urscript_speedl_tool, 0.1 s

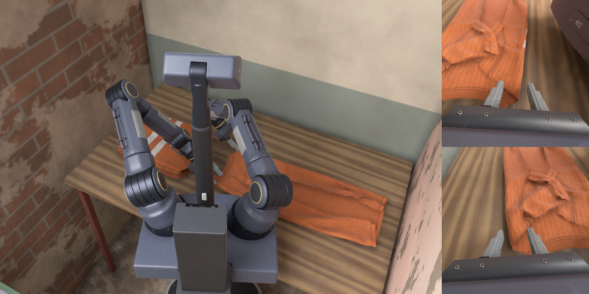R 84 1286 1287, 66 68 -33, -46 1 -89, 47. L -22 1289 1098, 65 68 -33, -45 0 -89, 46. Base. Camera 1340, 0 71 70, 100 0 0

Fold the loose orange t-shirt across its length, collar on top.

speedl(in_tool([-0.011, -0.003, 0.018, 0.00, 0.00, 0.00]), a=5) # right
rq_move(147) # right
speedl(in_tool([-0.017, -0.002, 0.007, 0.00, 0.00, 0.00]), a=5) # left
rq_move(148) # left
set_base([0.000, 0.000, 0.00])
